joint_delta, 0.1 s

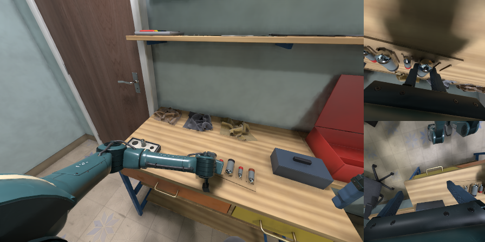R joints 101 75 -89 122 99 -98 48, 362 -316 997, 0 0 -100, 0 100 0, 110. L joints 57 24 -85 101 14 -74 78, 530 38 808, 71 -6 -70, 9 100 0, 30. Torso joints 365. Base. Head 20 34. Camera 112 30 1311, 77 28 -56, 34 -94 0

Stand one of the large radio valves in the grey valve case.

L501500502504502496499497 B500500500
